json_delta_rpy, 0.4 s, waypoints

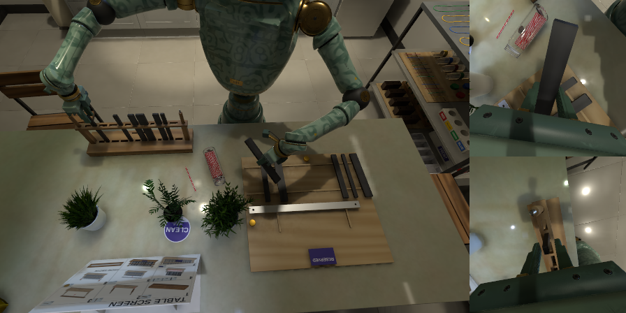R 522 -514 222, 2 -1 -100, -92 -39 -2, 28. L 420 217 144, 2 -43 -90, -89 41 -22, 33. Base. Camera 899 243 1013, -46 -14 -88, -34 94 2

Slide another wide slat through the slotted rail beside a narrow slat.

{"right": {"position": {"x": -2.8, "y": 22.7, "z": 51.0}, "rotation": {"roll": 1.8, "pitch": -0.1, "yaw": 3.5}, "grip": 0.33}, "left": {"position": {"x": 23.5, "y": -105.4, "z": 44.5}, "rotation": {"roll": -14.7, "pitch": 14.0, "yaw": 18.4}, "grip": 0.21}, "base": {"forward": 0.1, "left": -0.2, "turn_left": 0.0}}
